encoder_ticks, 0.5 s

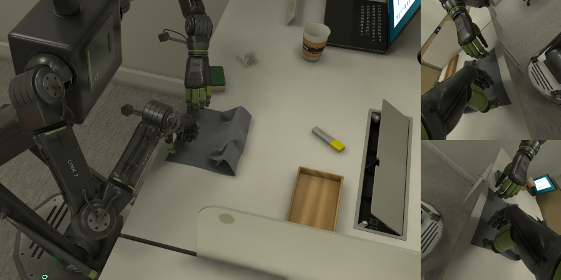R joints 34 27 -58 130 49 -78 -8, 297 19 793, 10 2 -99, 10 99 3, 36, tips 15 21 124, 21 72 126, 4 73 125, -12 73 122, -27 75 109. L joints 89 83 -116 136 86 -34 -33, 288 204 795, 9 -2 -100, -22 97 -4, 36, tips 15 -21 125, 21 -73 126, 4 -72 125, -12 -73 122, -28 -75 109. Torso joints 338. Base. Camera 665 -1166 2020, -16 70 -70, 96 27 5
2439,2355,1391,3527,2605,1156,1960,36,15,21,124,21,72,126,4,73,125,-12,73,122,-27,75,109,3058,2993,726,3600,3026,1659,1676,36,15,-21,125,21,-73,126,4,-72,125,-12,-73,122,-28,-75,109,338,0,0,2048

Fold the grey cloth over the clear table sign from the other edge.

2418,2366,1381,3515,2589,1186,1943,36,15,21,125,21,72,126,4,72,125,-13,73,122,-27,75,109,3031,2975,714,3582,2995,1689,1683,36,15,-21,125,21,-73,126,4,-73,126,-13,-73,122,-28,-74,109,338,0,0,2048
